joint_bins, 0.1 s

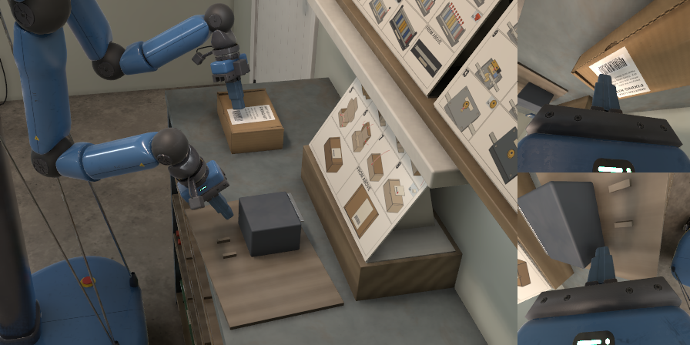R joints 37 -10 127 20 -92 -124, 419 -373 64, 53 3 -85, -85 -4 -53, 0. L joints -18 17 106 17 -107 -22, 523 4 103, 16 -35 -92, 75 65 -11, 0. Torso joints 689. Base. Camera 160 -1668 1124, 20 79 -59, 97 -22 3

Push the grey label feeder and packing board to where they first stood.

128 128 127 128 128 128 0 136 124 138 130 127 133 90 128 128 128 128
